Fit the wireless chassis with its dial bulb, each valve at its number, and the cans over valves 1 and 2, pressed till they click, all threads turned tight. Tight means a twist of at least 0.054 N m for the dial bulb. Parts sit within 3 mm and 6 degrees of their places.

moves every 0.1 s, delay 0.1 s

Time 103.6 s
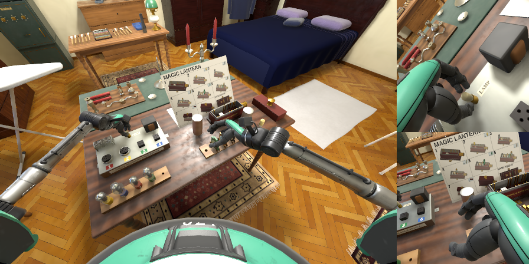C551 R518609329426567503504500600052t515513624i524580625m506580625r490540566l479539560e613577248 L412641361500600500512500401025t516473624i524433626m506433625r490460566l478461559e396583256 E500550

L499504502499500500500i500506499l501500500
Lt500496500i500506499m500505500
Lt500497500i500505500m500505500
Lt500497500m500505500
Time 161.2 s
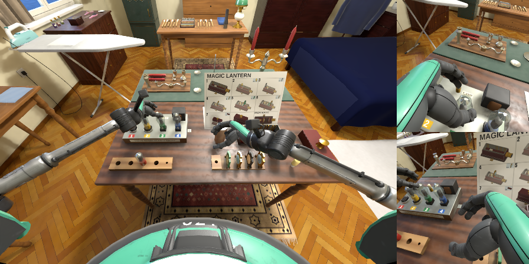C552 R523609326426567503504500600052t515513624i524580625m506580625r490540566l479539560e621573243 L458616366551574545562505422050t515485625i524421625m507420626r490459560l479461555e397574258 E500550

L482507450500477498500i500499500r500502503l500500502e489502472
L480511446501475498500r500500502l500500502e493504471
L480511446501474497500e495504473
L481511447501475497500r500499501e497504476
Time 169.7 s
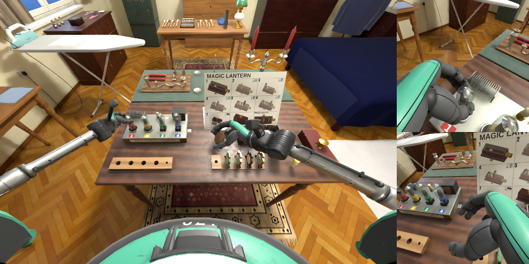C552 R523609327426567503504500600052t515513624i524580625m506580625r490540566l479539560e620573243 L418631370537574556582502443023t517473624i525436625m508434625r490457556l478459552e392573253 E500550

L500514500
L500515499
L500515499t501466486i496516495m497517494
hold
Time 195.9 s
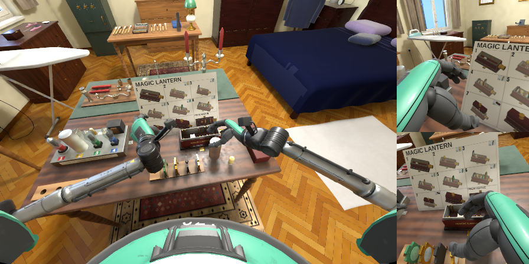C551 R517609329426567503504500600052t515513624i524580625m506580625r490540566l479539560e612577248 L459609342509570570577540450072t515497625i524410626m506410626r490460566l479461560e398586254 E500550

B499454485
B500458487
B500463488
B501468489
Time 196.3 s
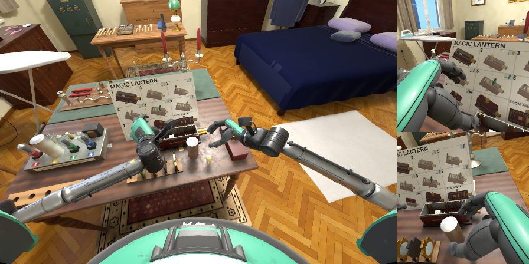C551 R517609329426567503504500600052t515513624i524580625m506580625r490540566l479539560e612577248 L459609342509571570577540450072t515497625i524410626m506410626r490460566l479461560e397586254 E500550

B501473491
B501478493
B501484494
B501490496
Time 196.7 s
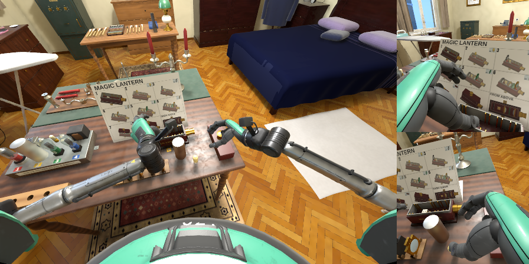C551 R518609329426567503504500600052t515513624i524580625m506580625r490540566l479539560e613576247 L460609342509571570577540450072t515497625i524410626m506410626r490460566l479461560e399586254 E500550

hold
hold
hold
hold
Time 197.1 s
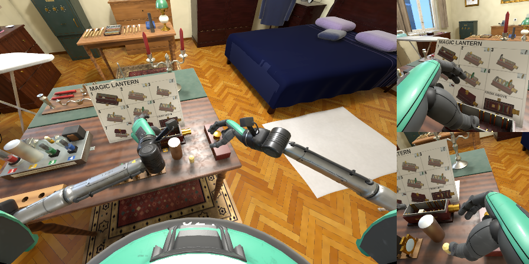C551 R518609328426567503504500600052t515513624i524580625m506580625r490540566l479539560e614576247 L461609341509571570577540450072t515497625i524410626m506410626r490460566l479461560e399586254 E500550

hold
hold
R498501501 L506506500497502494500t500501500i500499500m500499500
L514512498495505488500
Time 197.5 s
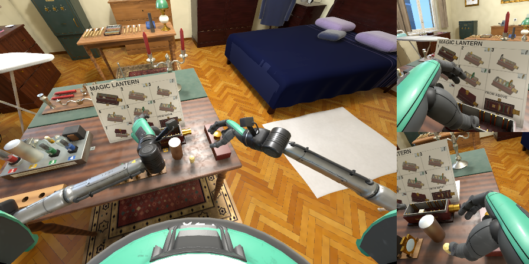C551 R519609328426567503504500600052t515513624i524580625m506580625r490540566l479539560e614576247 L461609342509570570577540450072t515497625i524410626m506410626r490460566l479461560e399586254 E500550

L521518496492507483500
L526521496491508479500
L525522497492508480500
L519522497493506485500e506505499
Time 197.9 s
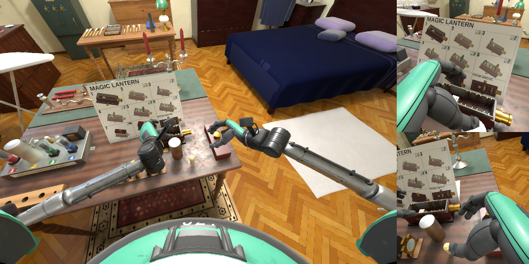C551 R518609328426567503504500600052t515513624i524580625m506580625r490540566l479539560e614576247 L471615339532573561579516440074t515498625i524409626m506409626r490460566l479461560e400587252 E500550

L510521499496504492500
L503519501498502497500
L499513501
hold
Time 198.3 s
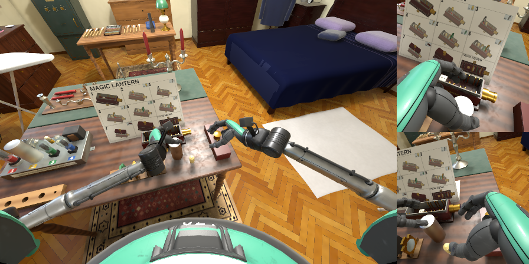C551 R518609328426567503504500600052t515513624i524580625m506580625r490540566l479539560e614576247 L477623338546571554576500435074t515498625i524409626m506409626r490460566l479461560e401588251 E500550

L498502501500500500500
L499502501
L499504501500498500500
L499513501500490500500
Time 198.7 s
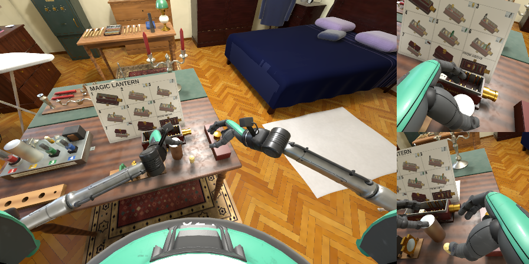C551 R518609328426567503504500600052t515513624i524580625m506580625r490540566l479539560e614576247 L477624338546571554576500435074t515498625i524409626m506409626r490460566l479461560e401588250 E500550

R499502502 L500522500500483500500
L501525500500487500500
L501525500
L499521501e509505501
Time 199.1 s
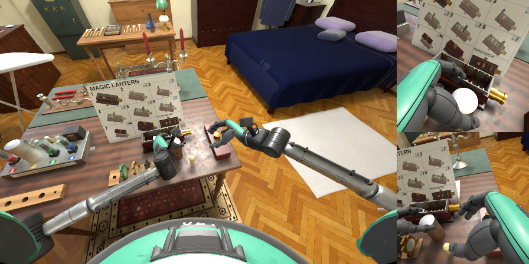C551 R518609328426567503504500600052t515513624i524580625m506580625r490540566l479539560e614576247 L477632338536571561586500449074t515498625i524409626m506409626r490460566l479461560e409595249 E500550

L498516501
hold
hold
L500502501
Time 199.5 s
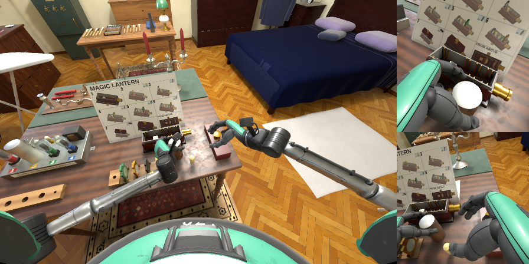C551 R518609328426567503504500600052t515513624i524580625m506580625r490540566l479539560e614576247 L477637338536571561586500449074t515498625i524409626m506409626r490460566l479461560e410595249 E500550

hold
Li499501500m500502500
Lt500497500i499503500m500505500
hold
Li500503500m500505500
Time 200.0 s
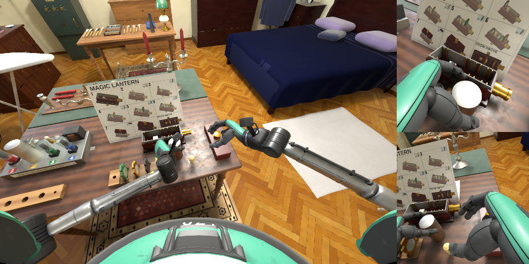C551 R518609328426567503504500600052t515513624i524580625m506580625r490540566l479539560e614576247 L477637338536571561586500449072t515497625i523410626m506411626r490460566l479461560e410595249 E500550

Lt500497500i500503500m500505500
Li500503500m500505500
Li500503500m500506500
Lt500497500i500503500m500506500
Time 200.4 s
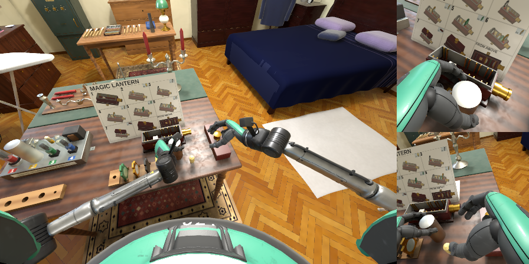C551 R518609328426567503504500600052t515513624i524580625m506580625r490540566l479539560e614576247 L477637338536571561586500449063t515494625i523414626m506417626r490460566l479461560e410595249 E500550

Li500503500m500506500
Li500504500m500506500
Lt500497500i500504500m500506500
Lt500502499i500504499m500501499
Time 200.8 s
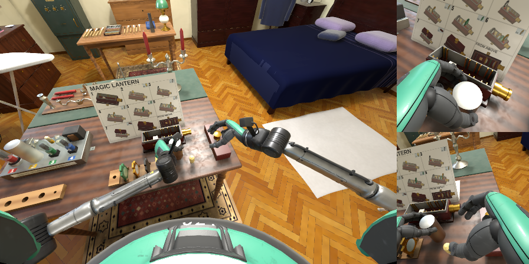C551 R518609328426567503504500600052t515513624i524580625m506580625r490540566l479539560e614576247 L477637338536571561586500449056t515492625i523418626m506424626r490460566l479461560e410595249 E500550

Li500505500
Lt500501500i500505500
Li500505500
Li500505500
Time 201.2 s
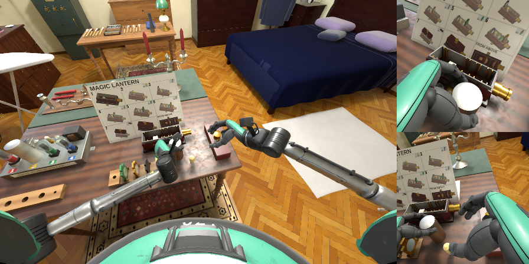C551 R518609328426567503504500600052t515513624i524580625m506580625r490540566l479539560e614576247 L477637338536571561586500449054t515493624i523424626m506425625r490460566l479461560e410595249 E500550

Li500505500
Li500505500
Lt500495500i500501500m500501500
Lt501488499i500503499m500505499r500499498l500500498
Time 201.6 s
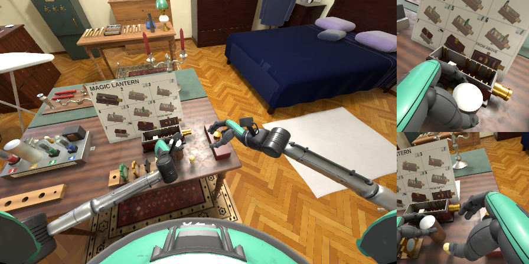C551 R518609328426567503504500600052t515513624i524580625m506580625r490540566l479539560e614576247 L477637338536571561586500449052t515494625i523428626m506425625r490460566l479461560e410595249 E500550

Lt501481498i499506498m500507498r500500497
Li499509498m500507498r500500497l501500497
L499501501t501482499i499513498m500510498r500500497
L499497501r500500497l501499498
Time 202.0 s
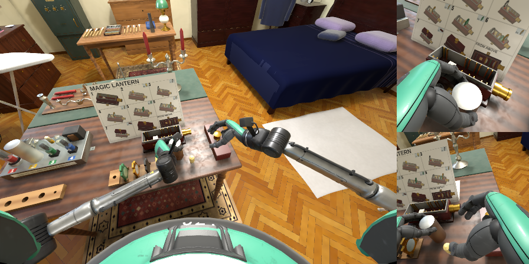C551 R518609328426567503504500600052t515513624i524580625m506580625r490540566l479539560e614576247 L477637338536571561586500449048t515490624i523427625m506426625r490460563l479461557e410595249 E500550

L499491501r500500497l501499498
L499485501t501480498i499510498r500500497l500500498
L497479502l500500498
L492467503r500499497l500500498e497496506
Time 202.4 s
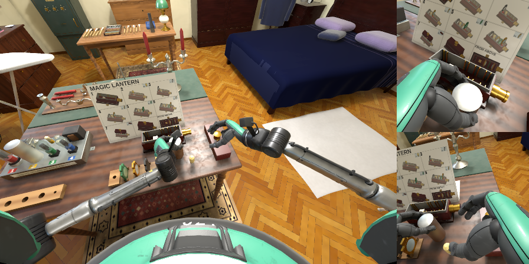C551 R518609328426567503504500600052t515513624i524580625m506580625r490540566l479539560e614576247 L477633338536571561586500449048t515491625i524429626m506428625r490460560l479460555e410595249 E500550

L486457504e492493508
L480451505500499499500t502480498l500499498e490490509
L475448506e489488509
L473446507499499500500r499499499e489487511
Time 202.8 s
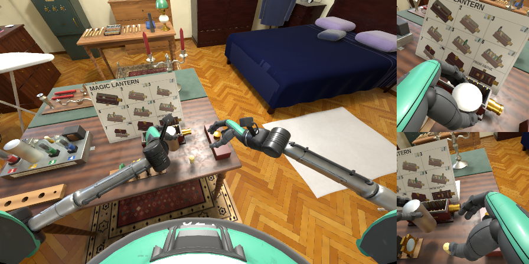C551 R518609328426567503504500600052t515513624i524580625m506580625r490540566l479539560e614576247 L472615339536570561586500450048t514491624i524429626m506428625r490459557l479460552e404590252 E500550

L473447507e492487513
L476452506500499500500e494489513
L480459506t503480498r500499499l500499499e497491513
L487477504
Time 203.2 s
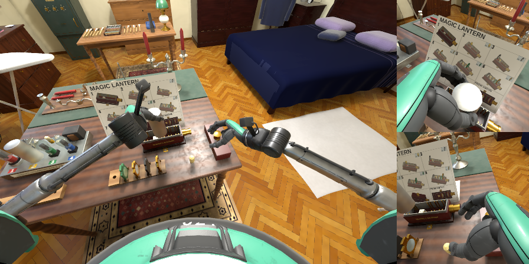C551 R518609328426567503504500600052t515513624i524580625m506580625r490540566l479539560e614576247 L462592341535571561587499451048t515491624i524429626m506428625r490458557l478459551e397583255 E500550

hold
L498502501
hold
hold
hold
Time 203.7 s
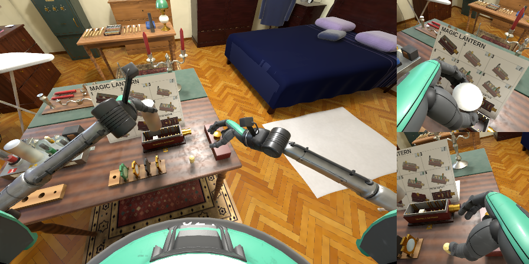C551 R518609328426567503504500600052t515513624i524580625m506580625r490540566l479539560e614576247 L459585342535570562587500451048t516491625i524429626m506428625r490458556l478458551e395581256 E500550

L497503501
hold
L497503501
hold
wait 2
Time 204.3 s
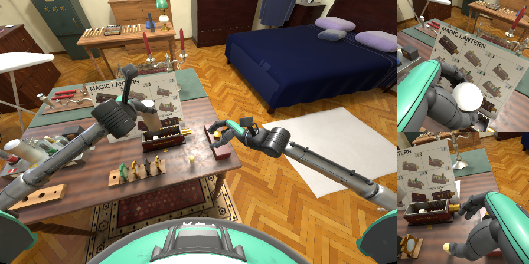C551 R518609328426567503504500600052t515513624i524580625m506580625r490540566l479539560e614576247 L458585342535570562587500451048t516491625i524429626m506428625r490458556l478458551e395581255 E500550

B500502501
B499505502
B499511503
B500517505
B500524507
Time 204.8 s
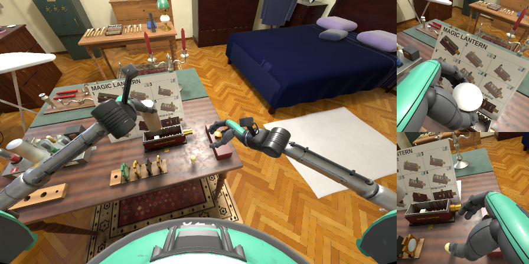C551 R518609328425567503504500600052t515513624i524580625m506580625r490540566l479539560e613576247 L458585342535571562587500451048t516491625i524429626m506428625r490458556l478458551e394581255 E500550

B499529508
B498534509
B498539511
B498543513
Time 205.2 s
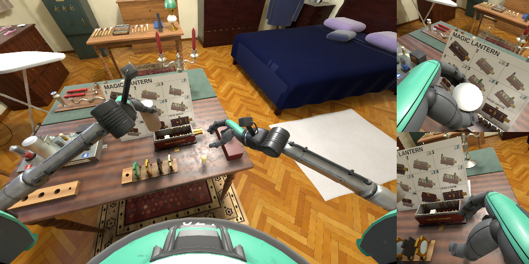C551 R517609328426567503504500600052t515513624i524580625m506580625r490540566l479539560e612577248 L458585342535571562587500451048t516491625i524429626m506428625r490458556l478458551e394581255 E500550

B497547514
B497551515
B497554516
B497556517
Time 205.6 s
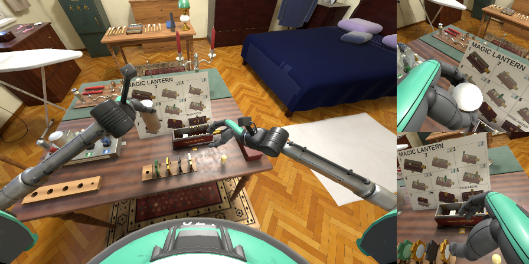C551 R517609329426567503504500600052t515513624i524580625m506580625r490540566l479539560e612577248 L457585343535571562587500451048t516491625i524429626m506428625r490458556l478458551e393581255 E500550

B496558517
B497560517
B497560517
Lt500480498i498510497r500499500 B497560517
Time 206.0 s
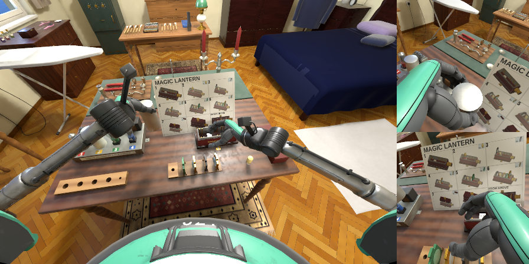C551 R517609329426567503504500600052t515513624i524580625m506580625r490540566l479539560e612577248 L457585343535570562587500451048t516491625i524429626m506428625r490458556l478458551e393581256 E500550

B497560517
B498559519
B499558519
B500555517
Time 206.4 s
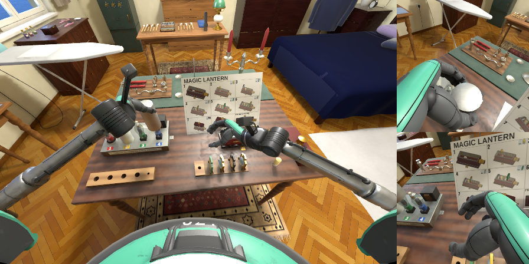C551 R518609329426567503504500600052t515513624i524580625m506580625r490540566l479539560e614577249 L458585343535570562587500451048t515491624i523429625m506428625r490457556l478458551e395581257 E500550

B500552515
B499548514
B499545513
B499540512
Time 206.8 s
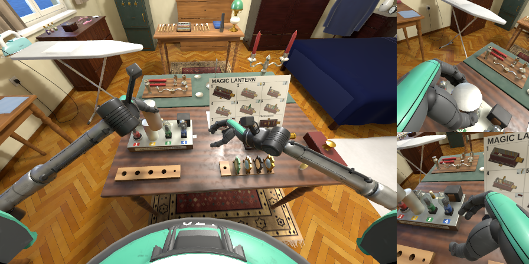C551 R521609330426567503504500600052t515513624i524580625m506580625r490540566l479539560e618576250 L461586345535570562587499451048t515491624i523429625m506428625r490457556l478458551e401582260 E500550

B498535510
B498530508
B499525507
R502502503 B499520505
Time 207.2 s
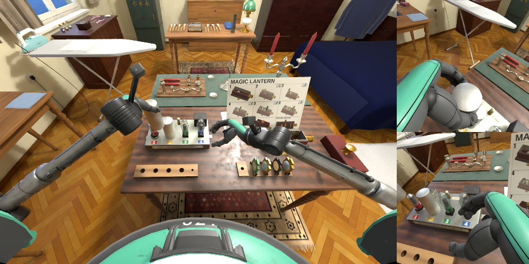C551 R522609331426567503504500600052t515513624i524580625m506580625r490540566l479539560e619576251 L462586345535570562587499451048t515491624i523429625m506428625r490457556l478458551e403583262 E500550

B499514503
Lt502480498 B500507501
hold
hold
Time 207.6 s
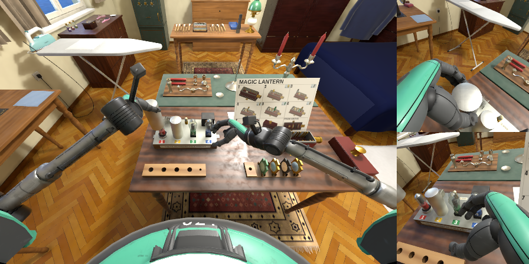C551 R522609332426567503504500600052t515513624i524580625m506580625r490540566l479539560e620576251 L462586345535570562587499451048t515491624i523429625m506428625r490457556l478458551e403583262 E500550

hold
hold
hold
R498501502 L496504511499500500500
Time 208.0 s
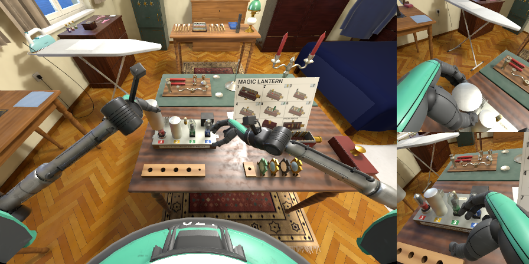C551 R522609331426567503504500600052t515513624i524580625m506580625r490540566l479539560e618576251 L462586345535571562587500451048t515491624i523429625m506428625r490457556l478458551e402583262 E500550

L494506521499500501500
L492508532498499502500
L490510537498499502500
L490512535498499501500
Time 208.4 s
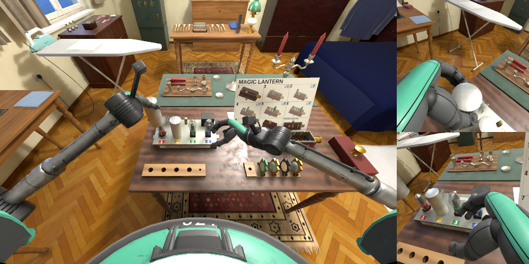C551 R522609331426567503504500600052t515513624i524580625m506580625r490540566l479539560e619576251 L460588353533572561588500452048t515491625i523429625m506428625r490457556l478458551e404583265 E500550

L491513529498499501500e499496504
L495516518
L498517508
L500512502
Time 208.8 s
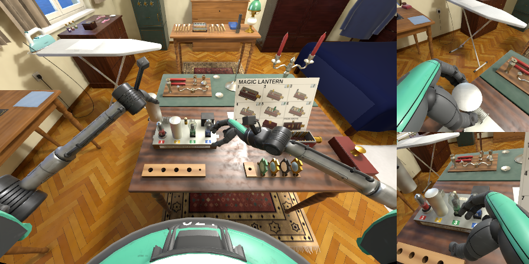C551 R522609331426567503504500600052t515513624i524580625m506580625r490540566l479539560e619576251 L456593364532574559588500453048t515491625i523429625m506428625r490457556l478458551e407583269 E500550

L500505502
R501502503
hold
hold
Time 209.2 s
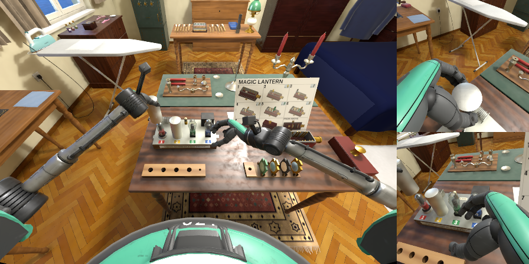C551 R522609332426567503504500600052t515513624i524580625m506580625r490540566l479539560e619576251 L456596364532574559588501453048t515491625i523429625m506428625r490457556l478458551e407584268 E500550

hold
L501501502
L502501503
L502501503
hold
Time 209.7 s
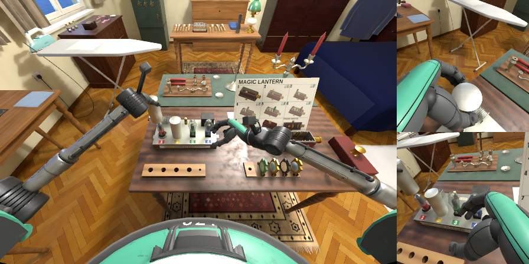C551 R522609332426567503504500600052t515513624i524580625m506580625r490540566l479539560e619576251 L457596365532574559588500453048t515491625i523429625m506428625r490457556l478458551e407584268 E500550

hold
hold
L500507503
L501515505499500501500
L501525505
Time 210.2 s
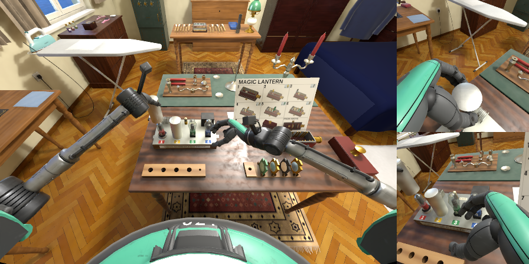C551 R522609332426567503504500600052t515513624i524580625m506580625r490540566l479539560e619576251 L457596365532574559588500453048t515491625i523429625m506428625r490457556l478458551e408584268 E500550

L500533503
L500540502e493505483
L500542502e494505484
L499537501e495505485
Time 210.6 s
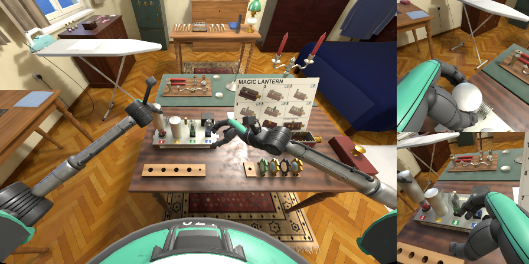C551 R522609332426567503504500600052t515513624i524580625m506580625r490540566l479539560e619576251 L457609365531575559588501452048t515491625i523429625m506428625r490457556l478458551e409587266 E500550

L500529501e495504487
L500517502
hold
hold
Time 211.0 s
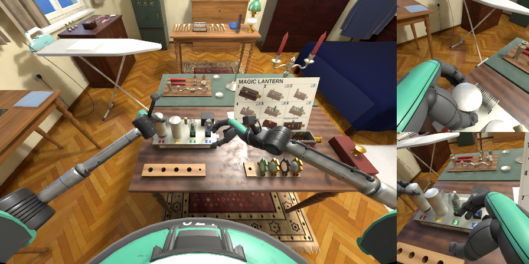C551 R522609331426567503504500600052t515513624i524580625m506580625r490540566l479539560e619576251 L457621365531575559588501452048t515491625i523429625m506428625r490457556l478458551e410589264 E500550

hold
L499502501
hold
L500505501
L500508502
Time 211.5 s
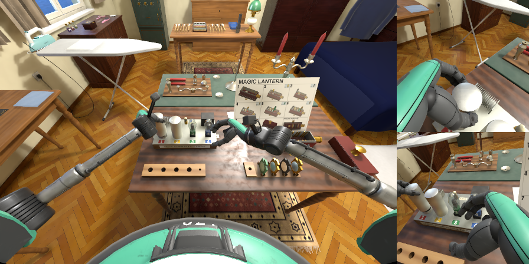C551 R522609331426567503504500600052t515513624i524580625m506580625r490540566l479539560e619576251 L457621365531575559588501452048t515491625i523429625m506428625r490457556l478458551e410589264 E500550

L500510502
L500509502
L500509502
L500509502
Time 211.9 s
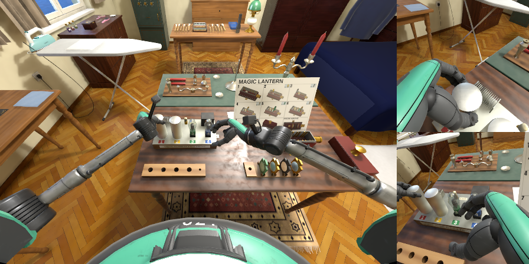C551 R522609331426567503504500600052t515513624i524580625m506580625r490540566l479539560e619576251 L457623365531575559588501453048t515491625i523429625m506428625r490457556l478458551e411589263 E500550

L500509502
L500508502
hold
L500503501
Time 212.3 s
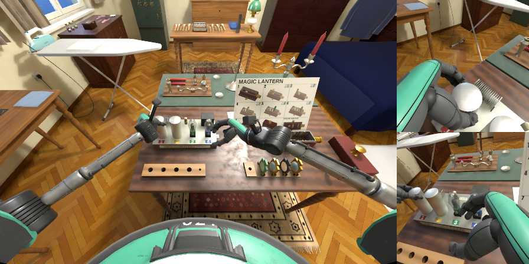C551 R522609331426567503504500600052t515513624i524580625m506580625r490540566l479539560e619576251 L457626365531575559588501453048t515491625i523429625m506428625r490457556l478458551e411590263 E500550

hold
hold
L500504502t502476497i499512498m499511496
L500505502t503464493i499517496m499516494l500500501
L500507502500500500500t503462491i498519495m499517493
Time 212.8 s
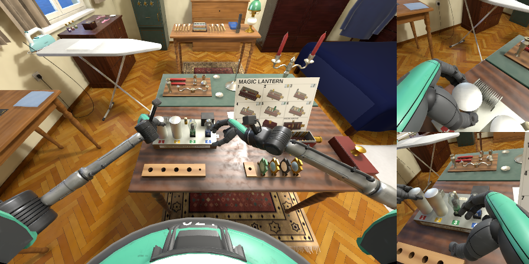C551 R522609331426567503504500600052t515513624i524580625m506580625r490540566l479539560e619576251 L457626365531575559588501452048t516491625i523429625m506428625r490457556l478458551e411590263 E500550

L500510502t502460490i498520494m500518493
L500512502l501500500
L500514502t501461491
L500515502
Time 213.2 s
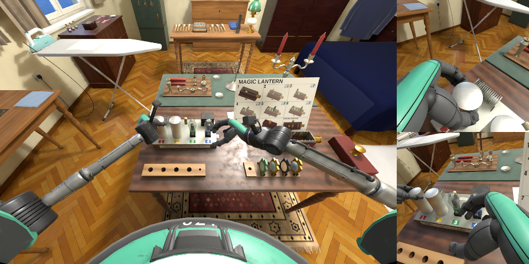C551 R522609332426567503504500600052t515513624i524580625m506580625r490540566l479539560e619576252 L457627365531574560588501452046t518490624i525429626m507428624r490457556l478458551e411590263 E500550

L499517502
hold
hold
hold
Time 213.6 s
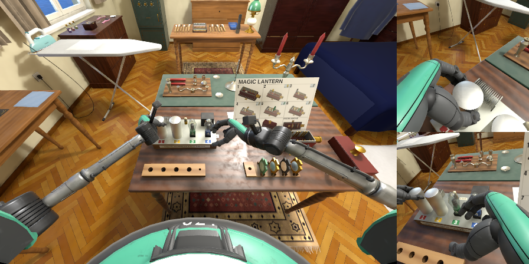C551 R522609332426567503504500600052t515513624i524580625m506580625r490540566l479539560e619576252 L457628366531573560588502452046t519490624i525430625m507429624r490457556l478458551e411591263 E500550

L500511502t498468494i497516496m498513497
L500507502t497476496i497512497m499510498
L500505502t497480498i498510498m499508499
L500503502t497484499i498508499m500507499
R500502503 L500502502t498486499i499507499m500506499
